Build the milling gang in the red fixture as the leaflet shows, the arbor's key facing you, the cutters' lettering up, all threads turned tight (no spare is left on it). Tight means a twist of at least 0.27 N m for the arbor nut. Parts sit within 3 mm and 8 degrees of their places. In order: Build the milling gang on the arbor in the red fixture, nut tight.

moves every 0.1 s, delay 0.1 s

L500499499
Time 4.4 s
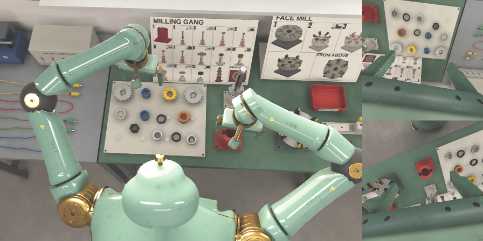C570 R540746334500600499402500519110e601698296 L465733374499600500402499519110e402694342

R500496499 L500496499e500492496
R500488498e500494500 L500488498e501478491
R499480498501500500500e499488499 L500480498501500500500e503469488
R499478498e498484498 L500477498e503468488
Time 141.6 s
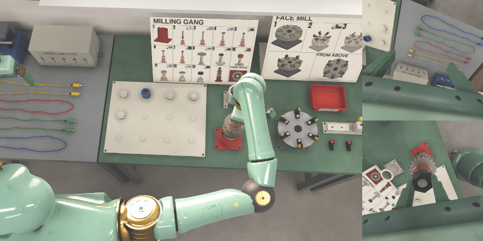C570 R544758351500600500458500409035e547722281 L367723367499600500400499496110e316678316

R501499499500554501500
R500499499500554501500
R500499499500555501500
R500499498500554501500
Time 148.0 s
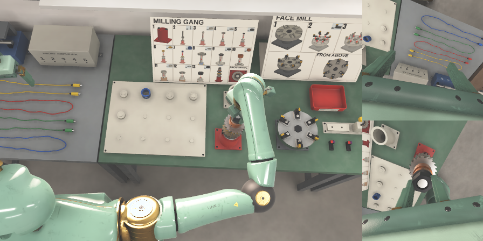C570 R544758351501600500545499411035e547723281 L367723367499600500400499496110e316678316

R500499499500554501500
R500499499501554501500
R501499499501554501500
R501499499500554501500
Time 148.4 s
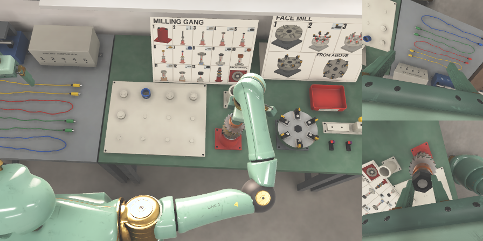C570 R544758351500600500467500406035e547722281 L367723367499600500400499496110e316678316

R500499499500554501500
R500499499500554501500
R501499499500554501500
R501499498500554501500
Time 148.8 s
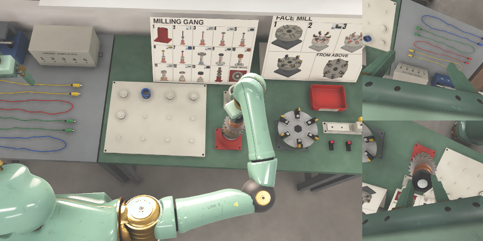C570 R544758351500600500409500458035e547722281 L367723367499600500400499496110e316678316

R500499498500554501500
R500499499500554501500
R500499499500554501500
R500499498501554501500
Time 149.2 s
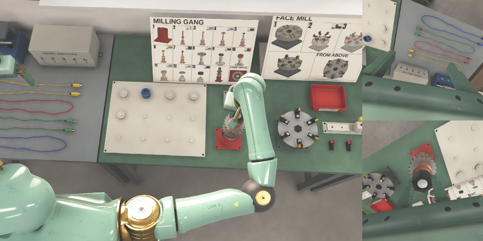C570 R544758351501600500407501536035e547722281 L367723367499600500400499496110e316678316

R500499498501554501500
R500499499501554502500
R499499499501554502500
R499499499501554501500
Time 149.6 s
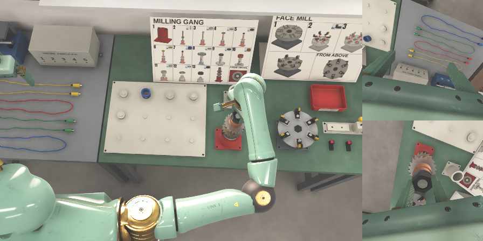C570 R544759351501600500462501593035e547722281 L367723367499600500400499496110e316678316

R499499499501550501500
R499499499501532501500
R499499499501512501500
hold
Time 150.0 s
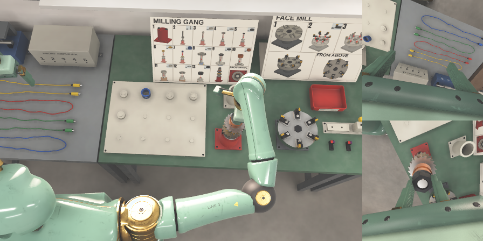C570 R544759351501600499519501598035e547722281 L367723367499600500400499496110e316678316

hold
R500499499501499501517
hold
hold
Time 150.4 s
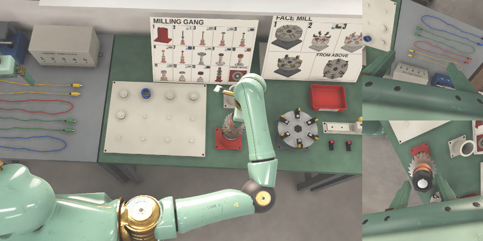C570 R545758350500600500520500598052e547721281 L367723367499600500400499496110e316678316

R499499500
R499499500500496500500
R499499500500478500500
R500500500500458499500
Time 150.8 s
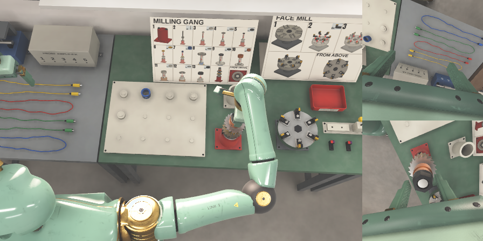C570 R544758350500600500513500599052e547721280 L367723367499600500400499496110e316678316

R500500500500448499500
R500500499500446499500
R500499499500446500500
R500499499500446500500
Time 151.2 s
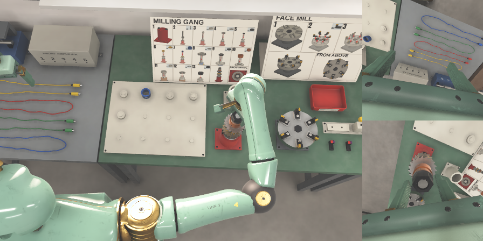C570 R544758350500600500441500581052e547722281 L367723367499600500400499496110e316678316

R500500500500446499500
R500500500501446499500
R500500499500446499500
R500499499500446499500
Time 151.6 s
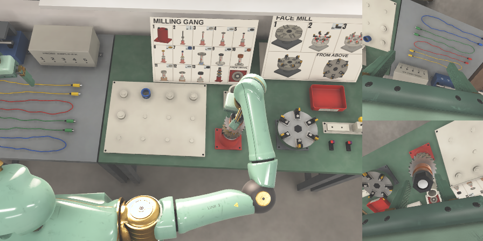C570 R544758351500600500401500514052e547722281 L367723367499600500400499496110e316678316

R499500500500446500500
R500500500500446500500
R500499499500446499500
R500499499501446499500e501497498
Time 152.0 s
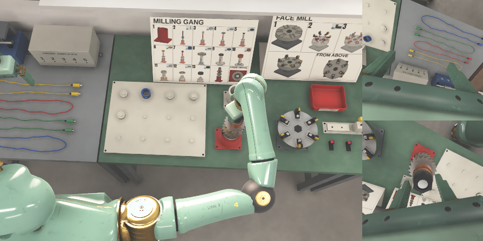C570 R544759351500600500422500438052e547722281 L367723367499600500400499496110e316678316

R500499499501447499500
R500499500500447499500
R499500500500446499500
R500500500500445500500
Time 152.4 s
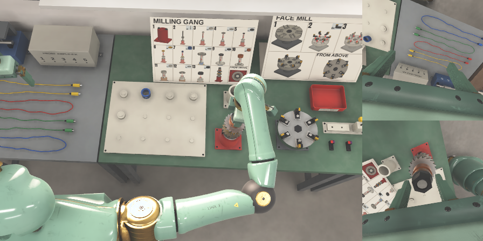C570 R544758350500600500490500400052e547722281 L367723367499600500400499496110e316677316

R500500499500446499500
R500499499501446499500
R500499499501446499500
R500499500500446500500
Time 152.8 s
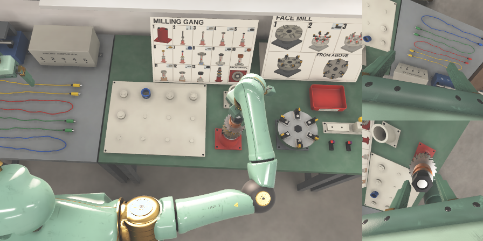C570 R544758350500600500565500424052e547723281 L367723367499600500400499496110e316677316

R500500500500446500500
R500500500500446499500e501499499
R500500499501446499500
R500499499501450499500
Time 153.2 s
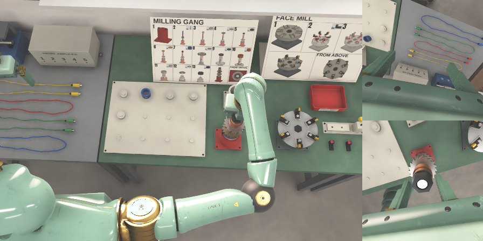C570 R544758351500600500600500495052e547723281 L367723367499600500400499496110e316677316

R500499499500469500500
R500499500500489500500
R500500500500498500500
R500500499500500500460
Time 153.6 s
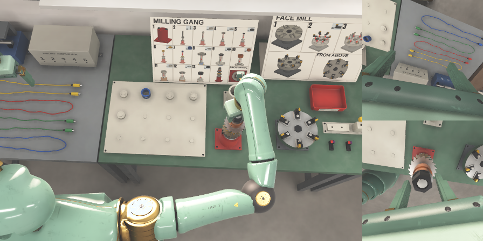C570 R544758351500600500595500532052e547723281 L367723367499600500400499496110e316677316

R500499499500500500460
R500499499500500500462
hold
R500499500500504500500
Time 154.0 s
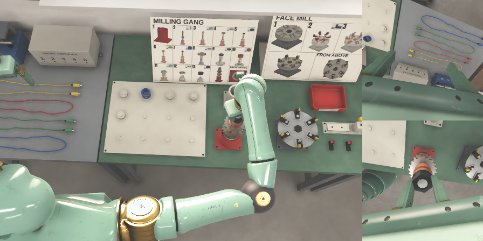C570 R544758350500600500594500533035e547723281 L367723367499600500400499496110e316677316

R500499500500522500500
R500499500500542501500
R500499500500551501500
R500500500500553501500
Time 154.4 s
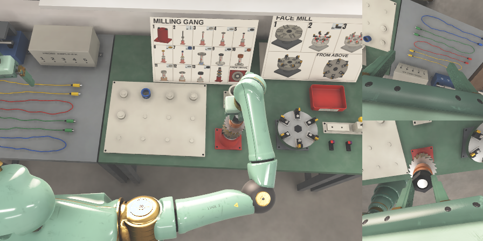C570 R544758350500600500600500492035e547723281 L367723367499600500400499496110e316677316

R500500500500553501500
R500499500500553501500
R501499500500553502500
R501499499500553502500
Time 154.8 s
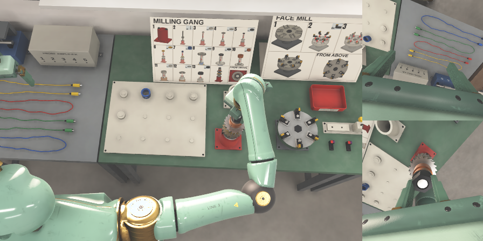C570 R544758350501600500564499424035e547722281 L367723367499600500400499496110e316677316

R500499499500553501500
R500499500500553501500
R500499499500553501500
R501499499501553501500
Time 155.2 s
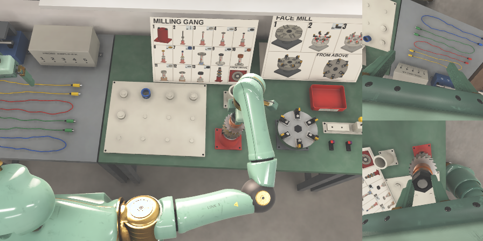C570 R544759351501600499491500400035e547722281 L367723367499600500400499496110e316677316

R501499499501553501500
R501499499500553501500
R500499499500553501500
R500499499501552501500
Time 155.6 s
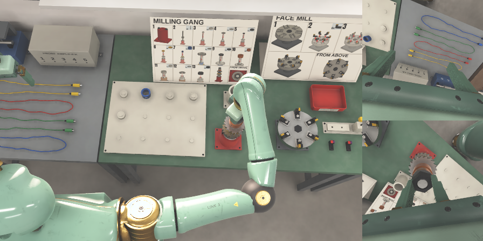C570 R544759351500600500423500436035e547722281 L367723367499600500400499496110e316677316

R501499499501552501500
R500499498500553501500
R500499498500553501500
R500499498500553501500
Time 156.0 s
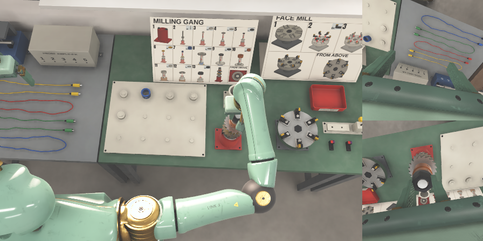C570 R544759351501600500400501509035e547722281 L367723367499600500400499496110e316677316

R500499498500553501500
R500499499500551502500
R499499499500543502500
R499499499501534501500
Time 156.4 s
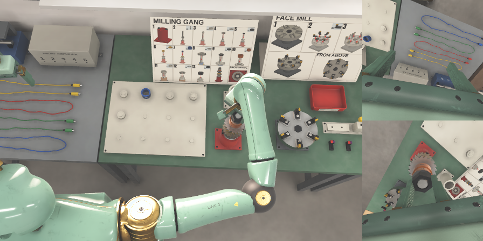C570 R544759351501600499434501575035e547722281 L367723367499600500400499496110e316677316

R499499499501530501500
R499499499501527501500
R499499499500517501500
hold
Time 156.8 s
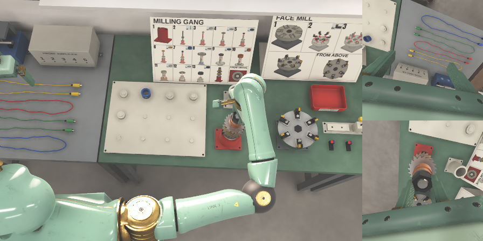C570 R545759351501600500468501595036e547721281 L367723367499600500400499496110e316677316

hold
hold
R499499499501502500540
hold
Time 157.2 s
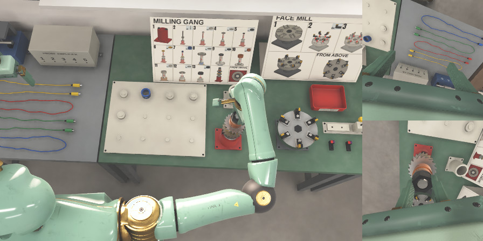C570 R544759351500600500470500595038e547721281 L367723367499600500400499496110e316677316

hold
hold
R501494500
R500483499
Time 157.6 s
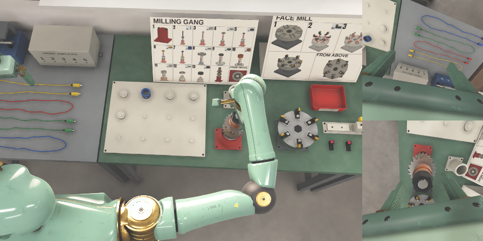C570 R544759350501600500471500596075e547721280 L367723367499600500400499496110e316677316

R496473499500499500500
R491466500500497500500
R482471500499494500500e497494513 Le500501500
R470484501499488500500e498493510
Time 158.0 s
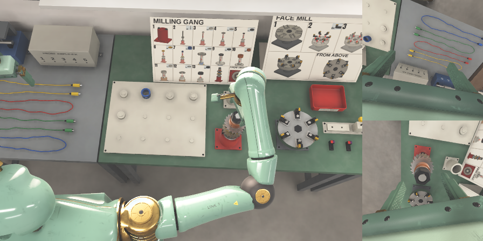C570 R542747351500600501468499595075e547721283 L367723367499600500400499496110e316677316

R461492501500484500500e498495509
R457496501500483500500e497494511
R458496501500484500500e496492512 Le500499500
R459496502500484500500e496492514
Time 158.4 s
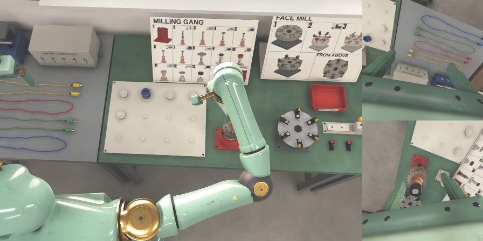C570 R525743352501600500448500585075e545718288 L367723367499600500400499496110e316677316

R466498501500487501500e496493513
R476498501499491501500e496494509 Le501500500
R487499500500495500500e498496505
R495499499500498500500
